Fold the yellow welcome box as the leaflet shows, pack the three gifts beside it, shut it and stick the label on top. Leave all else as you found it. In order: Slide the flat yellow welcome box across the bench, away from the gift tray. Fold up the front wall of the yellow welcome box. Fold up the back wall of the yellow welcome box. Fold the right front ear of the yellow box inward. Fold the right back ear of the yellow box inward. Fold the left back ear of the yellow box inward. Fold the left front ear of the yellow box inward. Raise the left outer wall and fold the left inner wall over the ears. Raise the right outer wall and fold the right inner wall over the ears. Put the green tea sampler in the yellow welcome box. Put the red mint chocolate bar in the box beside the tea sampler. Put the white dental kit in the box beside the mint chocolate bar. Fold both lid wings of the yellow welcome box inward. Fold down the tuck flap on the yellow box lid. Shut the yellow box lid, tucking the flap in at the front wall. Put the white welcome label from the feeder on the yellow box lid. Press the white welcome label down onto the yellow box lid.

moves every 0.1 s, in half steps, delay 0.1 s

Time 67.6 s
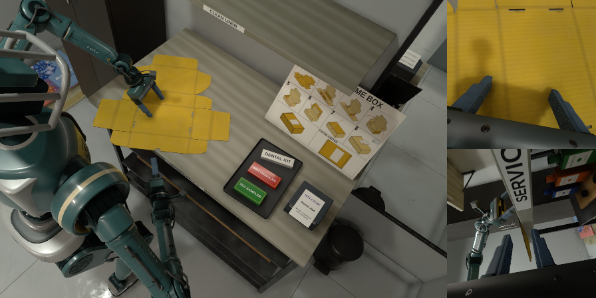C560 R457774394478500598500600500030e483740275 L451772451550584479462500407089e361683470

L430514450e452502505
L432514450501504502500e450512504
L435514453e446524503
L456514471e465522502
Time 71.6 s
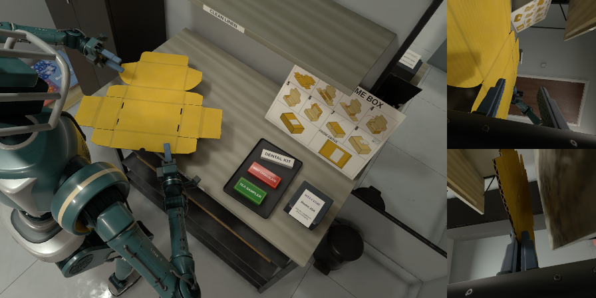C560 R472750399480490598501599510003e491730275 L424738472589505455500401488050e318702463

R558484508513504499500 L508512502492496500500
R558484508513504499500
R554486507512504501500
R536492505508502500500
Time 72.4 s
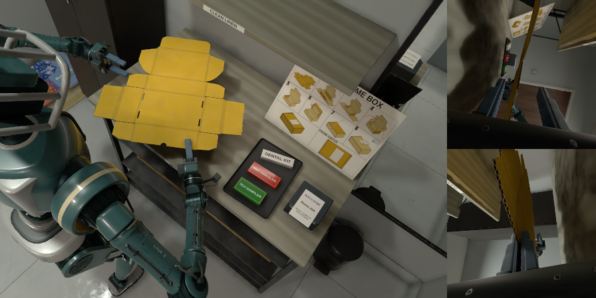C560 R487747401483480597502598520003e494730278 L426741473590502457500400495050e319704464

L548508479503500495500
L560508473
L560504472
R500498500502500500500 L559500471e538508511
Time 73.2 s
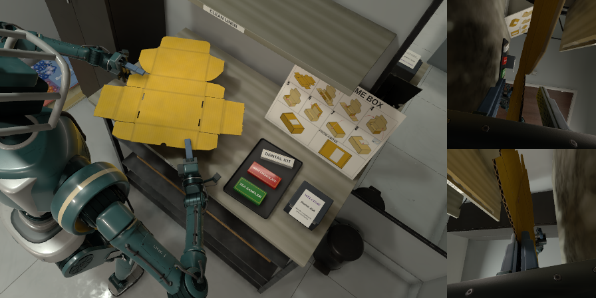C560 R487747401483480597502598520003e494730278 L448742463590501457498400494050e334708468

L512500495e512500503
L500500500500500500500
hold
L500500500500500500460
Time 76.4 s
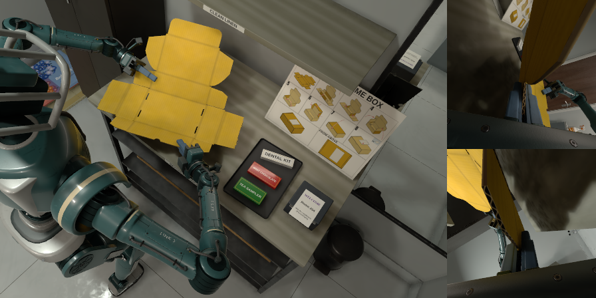C560 R478751401450528582486591460003e508708286 L455744465583521448480424439003e345705470

R484510508465498516500 L507520504527514490500
R484510508463504516500 L507520504527514490500e526502502
R485510509463508516500e516476529 L508520502527512490500
R487510511465508516500e517476533 L508520502528512488500
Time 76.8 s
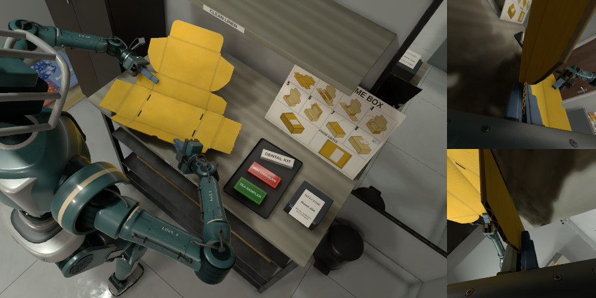C560 R476753403447539575476578442003e510706290 L457748466580525445471436429003e348706470

R488510514465508518500e517476539 L508522502528512486500
R488514514465510518500e515480539 L506522501528514486500
R488512514467510519500e514478543 L506522501526514486500
R488514514466510521500 L506524501524512485500
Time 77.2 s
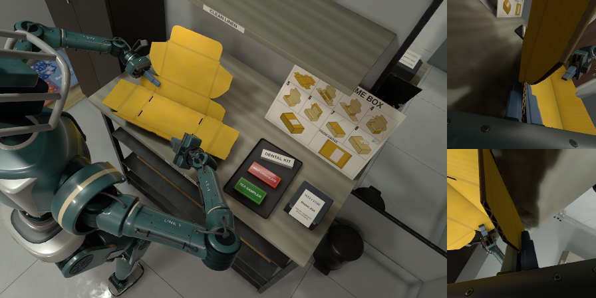C560 R473755405448553567462556426003e513700300 L458753466577530444458457420003e352708470

R490514516466510521500 L506522501524512485500
R490514516468510523500 L504520501525512483500
R490516514470510523500 L504524499525512483500
R490518514470512523500 L504524499523512483500
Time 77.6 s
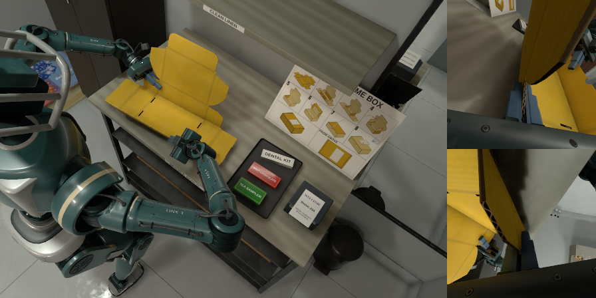C560 R471759408445561558450531419003e516697309 L459758467575532443448476418003e355712469

R492518515469512525500 L504524499521512480500
R494516515469512525500 L502522500521512482500
R498512516471510526500 L502518500514510487500
R501510513471508526500 L501512502
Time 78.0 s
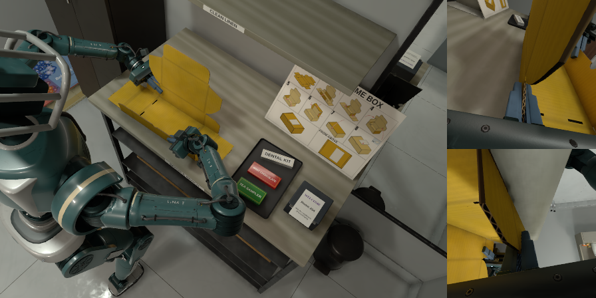C560 R470762411439564548441504420003e516696319 L460762467574533442440495420003e357716468

R505508512471506528500 L501508502498502501500
R508508510471506528500 L503506503494502507500
R508510510469504527500 L503506505494502509500
R508512510469504527500 L501506504492500508500
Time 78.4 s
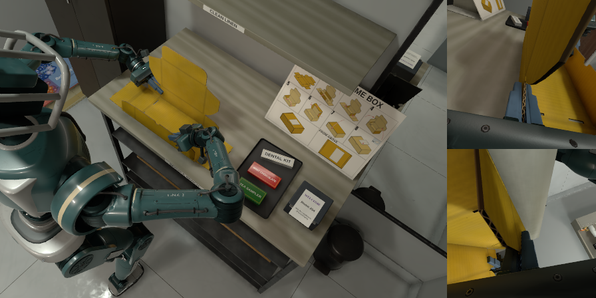C560 R471763414429561536441477423003e516698327 L461763467573531439438492422003e360717468

R508514508467502525500 L501506504491500510500
R508514508469502525500 L501506504491500510500
R506516508467502525500 L501506504492500508500
R507516506470502523500 L501506504494500509500
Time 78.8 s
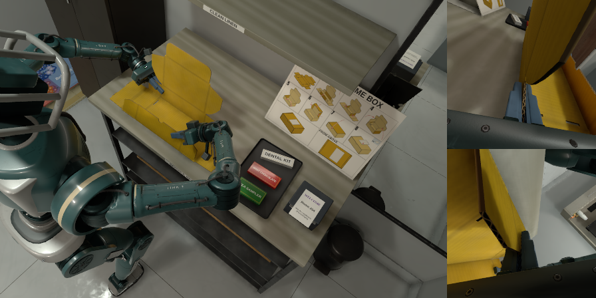C560 R473764417419553523448450431003e514702337 L461763468571531437439483423003e363717467

R503512503480502514500 L501506504
R500510498
L500506502501500502500
hold
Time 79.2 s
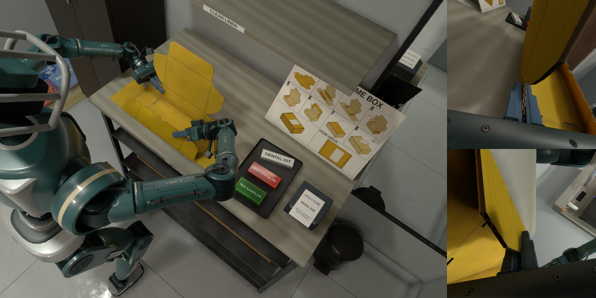C560 R473765418414548518452438438003e513704341 L461763468570531436439479423003e364717467

hold
R501506494501500496511
R504502491506500493500
R513490481516500483500
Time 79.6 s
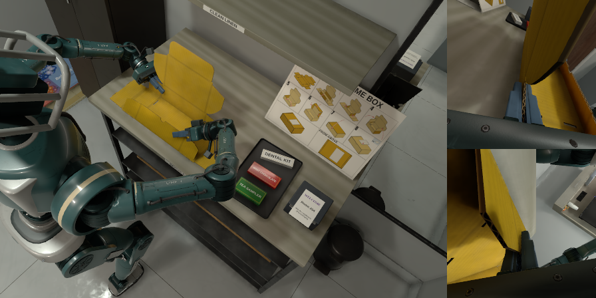C560 R473765417415549518451439437008e513704339 L462763468570531436439479423003e364717467

R523474475527500476500
R526462467536500472500
R527460463538500470500
R523464458543494469500
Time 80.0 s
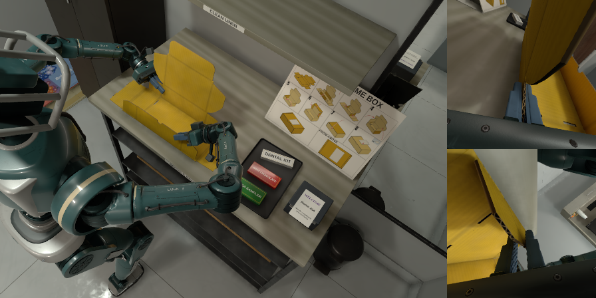C560 R477759411424558529443462427014e516697323 L462763468571531436440479423003e364717467

R516472452543488467500
R506482442545478466500
R498490434545470466500
R492496430545464466500
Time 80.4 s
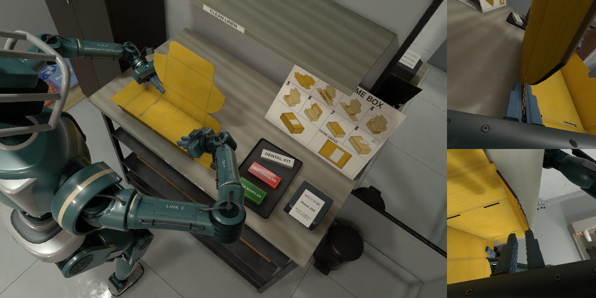C560 R480754400435564542447501415014e515695304 L462763468571531436440479423003e364717467

R492502430548464464500
R492522447547470460500
R497542468543476457500e481504450
R506558499535484457500
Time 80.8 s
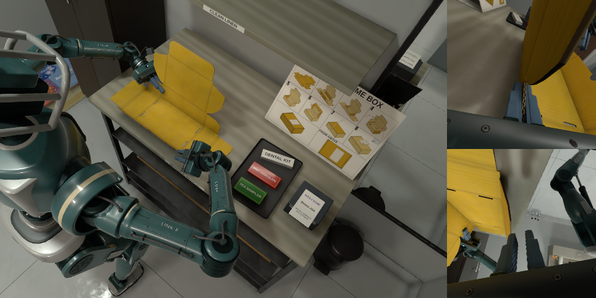C560 R479756388443565550474543413014e510697288 L462763468571531436440479423003e364717467

R519558525531490458500
R528532536525482467500
R540500541519472472500
R538482546515460471500
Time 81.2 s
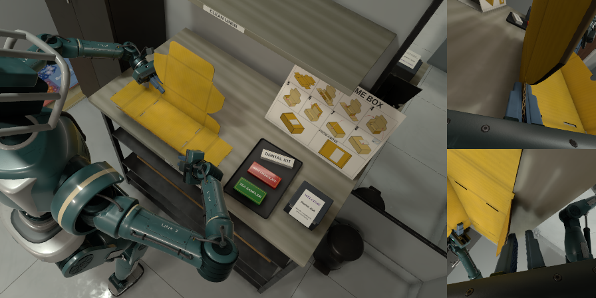C560 R483765392454567557499564423014e511698292 L462763468571531436440479423003e364717467

R527480550518450469500
R510482552520442470500
R494486550520440470500
R478486546522440470500 L498506500
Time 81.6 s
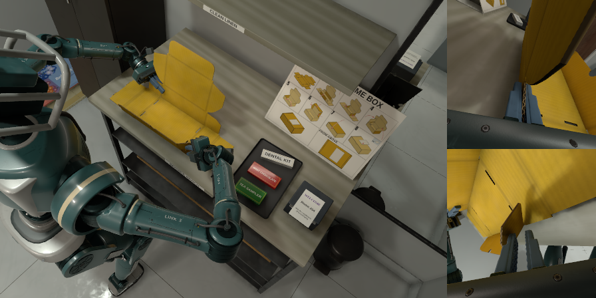C560 R487762401450570550534569436014e514699302 L462763468571530436440479423003e364717467

R467490541521440472500
R457496533523440475500
R450502527523440475500e502498558
R445512515520444476500
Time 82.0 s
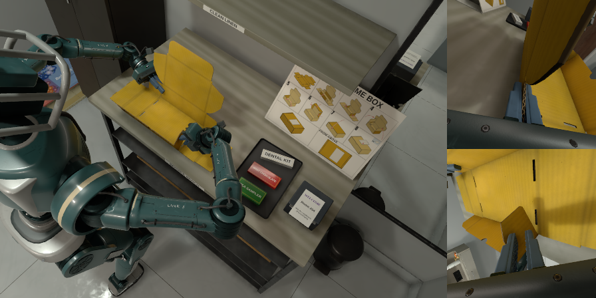C560 R480760410444575536572565476014e516699319 L461763468570531436439479423003e365717467

R439520506517450481500
R440532492511464488500
R448536485504478493500
R470526487
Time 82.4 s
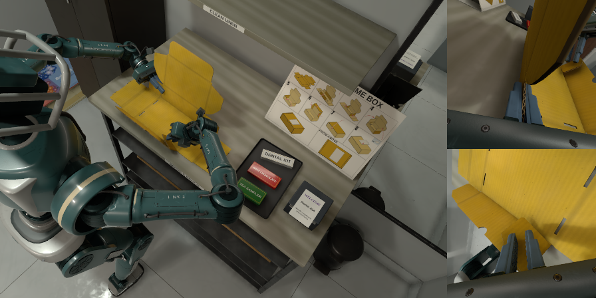C560 R468765410444578527582556508014e516701325 L461763468570532436439479423003e365716467

R487512495500498500500
hold
hold
hold
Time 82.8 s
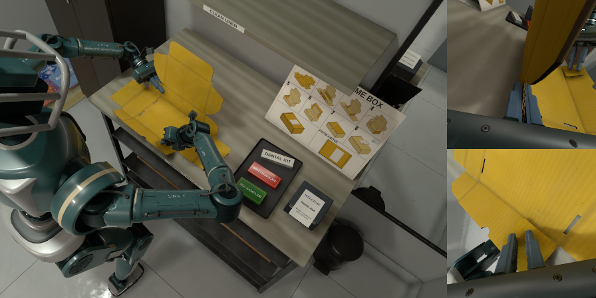C560 R465767409444579525582556510014e516702326 L461763468570532436439479423003e365716467

R531482508497514505500
R565464512498526510500
R592462504510518509500
R599476489528502503500
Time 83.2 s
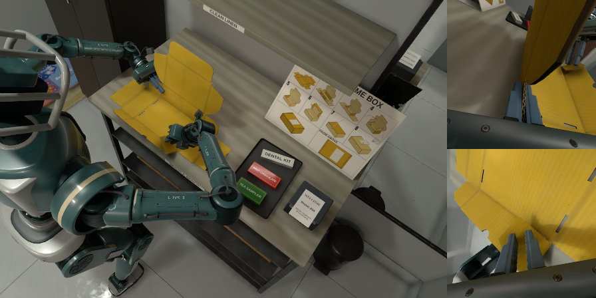C560 R474762410444577531581559500014e516701320 L461763468570531436439479423003e365716467

R605488482544486496500
R611494484552474490500
R616500506550468479500
R616504532547468468500
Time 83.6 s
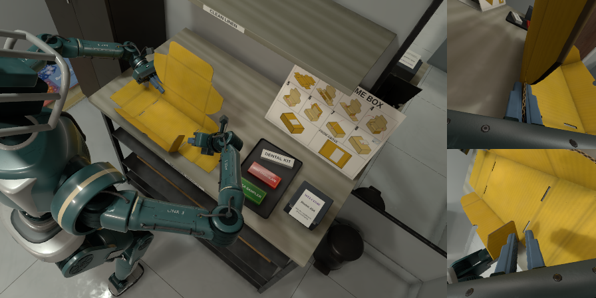C560 R496759408441566547581552528014e515706310 L461763468570531436439479423003e365717467

R608508555544468463500e501520562
R596512569541468460500e499520582
R566516584540468464500e492528599
R528522587535468474500e483530603
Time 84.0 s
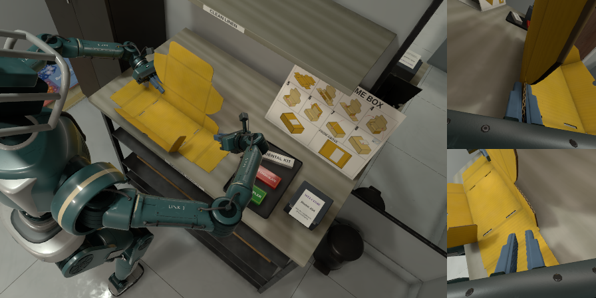C560 R518761419446564555580517558014e514711326 L461763468570531436439479423003e365716467

R486520567526474486500
R458512537516484494500
R453502499507500496500
R459494474502514490500
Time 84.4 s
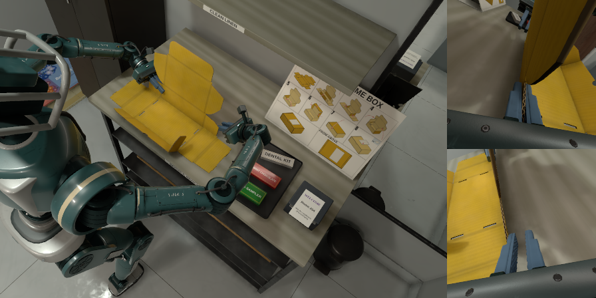C560 R514764431443560557571500571014e513715332 L461763468570531436439479423003e365716467

R459490465499526485500
R453490472498532483500
R450490486496536483500
R449492498496536485500e508440475
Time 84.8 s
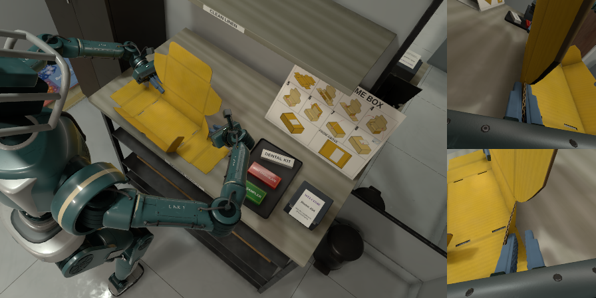C560 R506762424462565566583492555014e515708315 L461763468569532435438479424003e365716467

R450492510495532486500e508438510
R455496518492528490500e505458530
R458500527490528489500e501494537
R466502537489530487500e497518555
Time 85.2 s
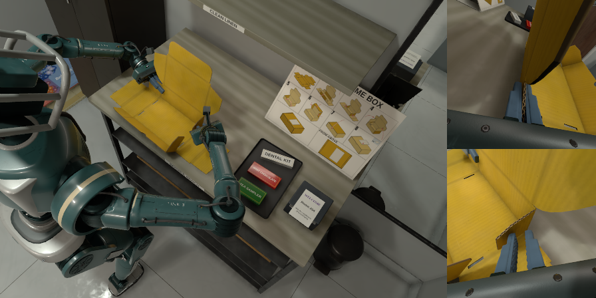C560 R496761426485571568592485536014e516700319 L461763468570531435439479424003e365717467

R474502549487534486500e493520579
R486506558487534486500e490510592
R496506557490528489500e485508585
R501504537493516494500
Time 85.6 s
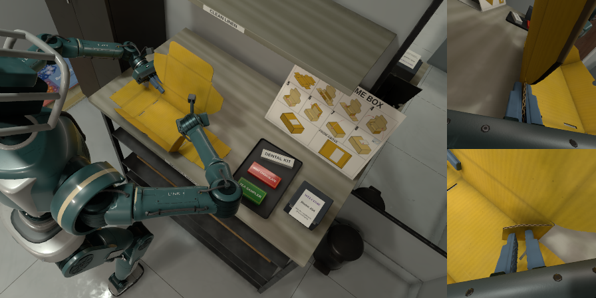C560 R491762436507578562596478516014e514702336 L461763468570531436440479423003e364717467

hold
hold
hold
hold
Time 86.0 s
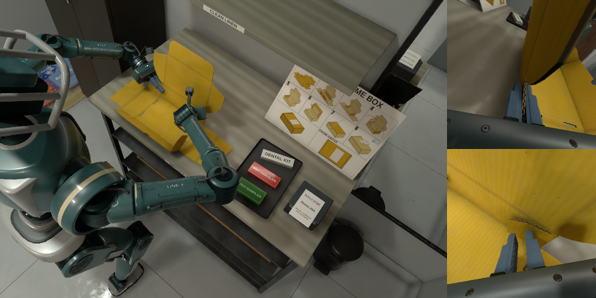C560 R491763439511579560597477512014e513702338 L461763468571531436440479423003e364717467

hold
R504502501
hold
hold
